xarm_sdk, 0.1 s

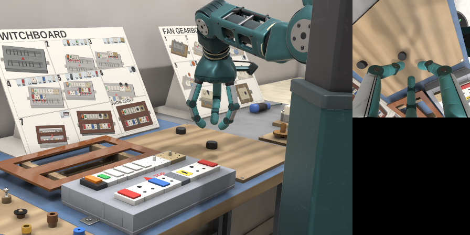R 394 125 73, -1 -1 -100, -95 30 1, 34, tips 0 -26 152, 22 13 153, -22 13 152. Base. Camera -674 335 340, 97 -11 -23, -11 -99 4
arm.set_servo_cartesian([393.7, 124.9, 73.1, 179.6, -0.5, -107.4])
arm.set_gripper_position(198)
arm.move_thumb(0.0, -25.7, 152.3)
arm.move_index(22.1, 12.7, 152.6)
arm.move_middle(-21.9, 12.7, 152.3)
base.move(0.0, 0.0, 0.0)

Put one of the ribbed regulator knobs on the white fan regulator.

arm.set_servo_cartesian([420.0, 120.4, 61.1, 180.2, -0.3, -105.7])
arm.set_gripper_position(200)
arm.move_thumb(0.0, -24.9, 151.7)
arm.move_index(22.2, 12.6, 152.4)
arm.move_middle(-21.4, 12.4, 152.1)
base.move(0.2, -0.1, 0.0)
